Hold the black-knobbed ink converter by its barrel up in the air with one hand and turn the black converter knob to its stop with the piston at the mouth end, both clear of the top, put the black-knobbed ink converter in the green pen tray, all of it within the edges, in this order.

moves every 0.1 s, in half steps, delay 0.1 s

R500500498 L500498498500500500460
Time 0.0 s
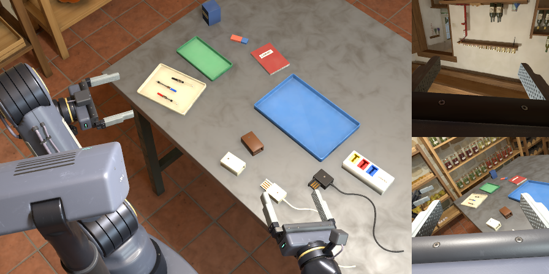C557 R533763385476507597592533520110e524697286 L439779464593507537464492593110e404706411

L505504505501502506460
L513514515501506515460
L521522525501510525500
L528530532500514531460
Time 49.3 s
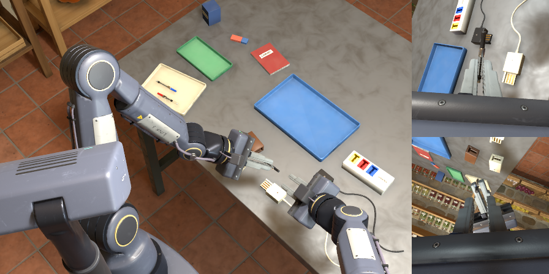C557 R537793406458553573440544434018e554714300 L527806429581559506460561431006e435708425

R515478411 L459516606497484522500e432540541
R513482421 L458514610497484524500e424556549
R509486439 L458512610497482524500e433560547
R508490455 L458510610495482523500e453554537
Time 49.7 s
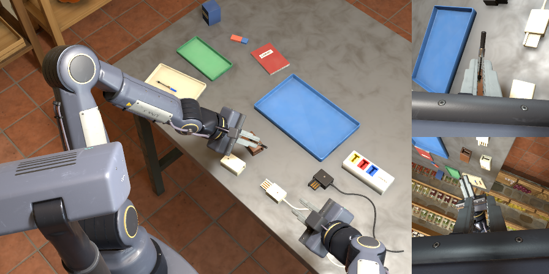C557 R541788388458553574440544434018e546708286 L520811449570570512459554426006e422716433

R503494474 L458512610495482523500e475542530
L460512604495484523500e493534525
L460512604497484524500
L459512606497484524500
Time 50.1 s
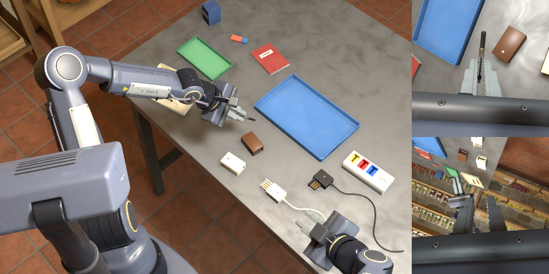C557 R542787382458553573440544434018e542706283 L511813472556581517460544419006e415726440

L460512602497484522500
L459512606497484524500
L457512605497484524500
L460510604497484524500
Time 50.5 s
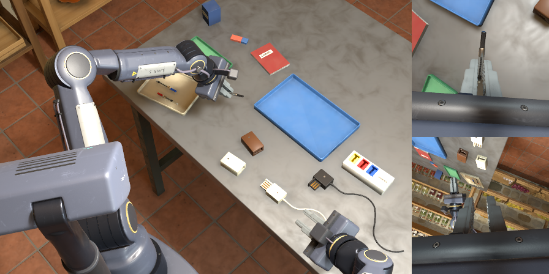C557 R542787382458553573440544433018e542706283 L503816494540590519463535414006e418732445

L459510606497482524500
L460510604497482524500
L460510604499484524500
L460512600499486522500
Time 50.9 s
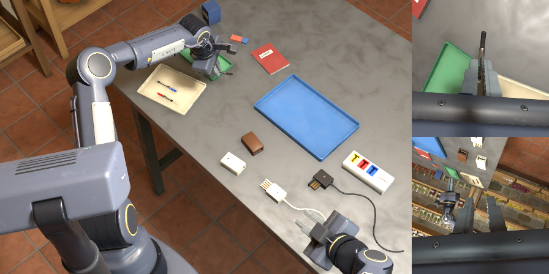C557 R542787382458553573440544433018e542706283 L494819519519596520469525408006e431744453

L468528583498488518500
L477542563499490514500
L488550536
L497544516
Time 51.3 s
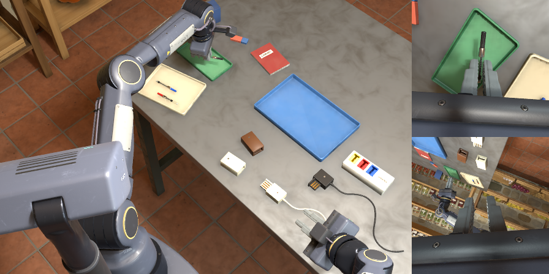C557 R542787382458553573440544433018e542706283 L488825534507598519473520406006e442756457

L500526502
L500508498502500500500
hold
hold
